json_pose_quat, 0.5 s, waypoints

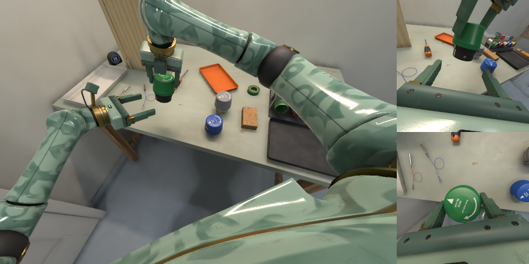R 586 -75 204, 24 9 -97, -42 -89 -19, 73. L 558 11 153, 29 -92 -26, -95 -30 1, 90. Camera 149 -26 519, 52 -21 -83, -37 -93 0
{"right": {"position": [0.586, -0.075, 0.204], "rotation": [0.072, -0.966, 0.223, -0.108], "gripper": 0.073}, "left": {"position": [0.558, 0.011, 0.153], "rotation": [0.365, 0.642, -0.466, 0.488], "gripper": 0.090}}

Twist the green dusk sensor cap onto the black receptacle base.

{"right": {"position": [0.624, -0.183, 0.200], "rotation": [0.043, -0.969, 0.209, -0.129], "gripper": 0.063}, "left": {"position": [0.554, 0.027, 0.158], "rotation": [0.366, 0.641, -0.466, 0.487]}}
